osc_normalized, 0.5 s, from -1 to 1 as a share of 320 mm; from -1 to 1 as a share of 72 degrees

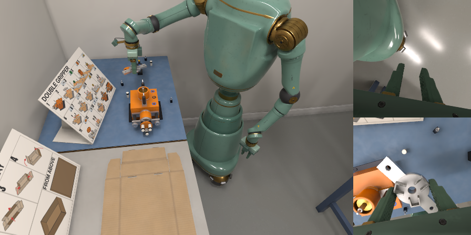R 479 -292 987, 0 -1 -100, -55 -84 0, 61. L 74 282 483, 0 0 -100, 2 100 0, 30. Base. Camera 964 603 1638, -47 -52 -71, -77 64 3

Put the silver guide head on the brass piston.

[0.081, 0.202, 0.060, -0.005, 0.001, 0.494, 0.08, 0.000, 0.000, 0.000, 0.000, 0.000, 0.000, 0.46, 0.000, 0.000, 0.000]
